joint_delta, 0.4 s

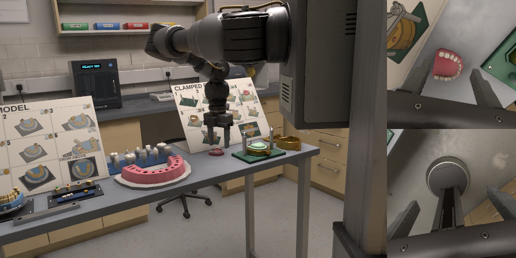R joints 132 20 -85 141 -67 39 -138, 295 -111 341, 0 0 -100, 0 -100 0, 110. L joints 96 43 -119 103 -65 -1 -69, 498 338 42, 0 0 -100, -59 -81 0, 64. Torso joints 787. Base. Camera -603 312 380, 96 11 -24, 10 -99 -6

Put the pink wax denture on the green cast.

R500499500500500500501500 L497514499502503497500500
